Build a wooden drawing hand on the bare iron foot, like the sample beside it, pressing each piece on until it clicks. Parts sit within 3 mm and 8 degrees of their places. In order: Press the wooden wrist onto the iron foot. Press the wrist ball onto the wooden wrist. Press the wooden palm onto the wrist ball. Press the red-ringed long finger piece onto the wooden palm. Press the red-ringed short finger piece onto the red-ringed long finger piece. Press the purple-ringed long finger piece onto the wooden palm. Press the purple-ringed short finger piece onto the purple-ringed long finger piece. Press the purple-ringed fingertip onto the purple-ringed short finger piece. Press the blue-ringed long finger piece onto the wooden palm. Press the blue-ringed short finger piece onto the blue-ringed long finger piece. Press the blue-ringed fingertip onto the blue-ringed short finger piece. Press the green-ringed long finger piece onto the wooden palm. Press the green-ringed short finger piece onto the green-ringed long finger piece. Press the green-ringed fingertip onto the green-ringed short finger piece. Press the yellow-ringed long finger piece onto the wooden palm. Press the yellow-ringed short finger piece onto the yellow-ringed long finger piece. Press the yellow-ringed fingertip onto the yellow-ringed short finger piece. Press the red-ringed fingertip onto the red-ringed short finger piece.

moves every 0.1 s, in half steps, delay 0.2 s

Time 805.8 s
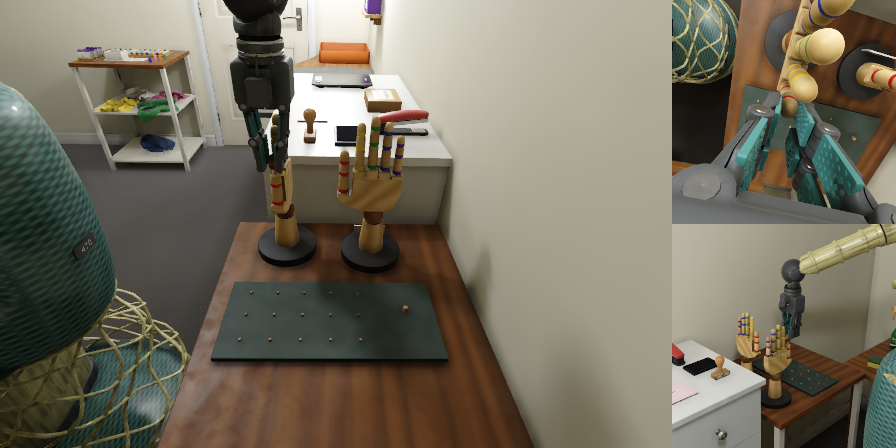C536 R474565382500600500600500496016e395464302

R500512500
R500510500
R500510500e507504496
R500512500
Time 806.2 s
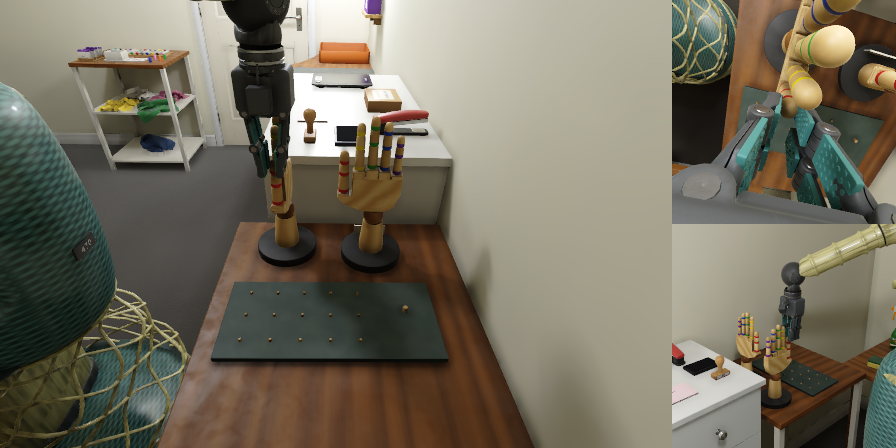C536 R474567382500600500600500496016e396464302

R500516500
R501520502
R501524502
R500500500500500500500
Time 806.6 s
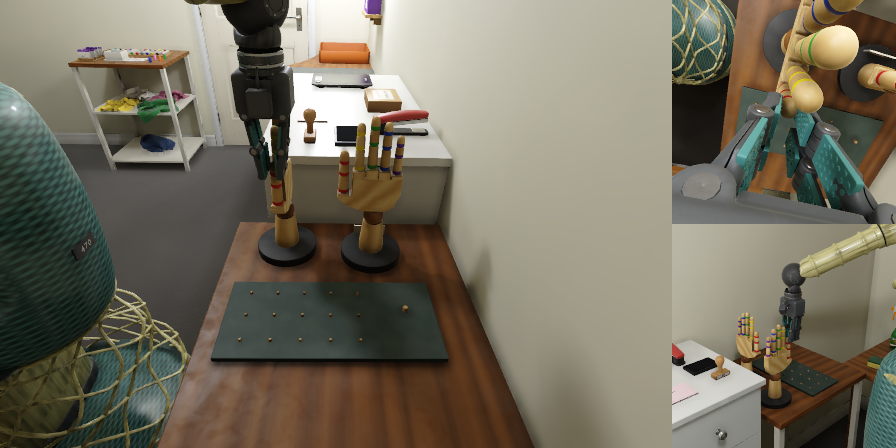C536 R474568382500600501600500496016e396464301

hold
R500502500498500501500
hold
hold
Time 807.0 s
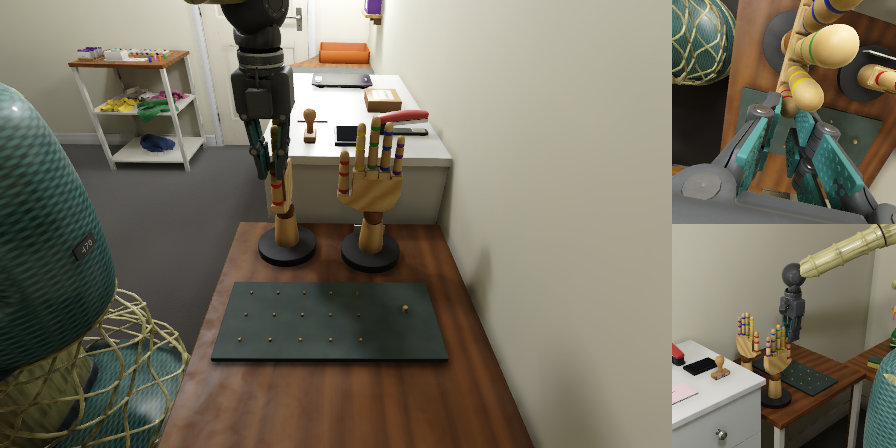C536 R474568382501600501600499496016e396464302

hold
R500500500
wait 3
R500500500500500500511
hold
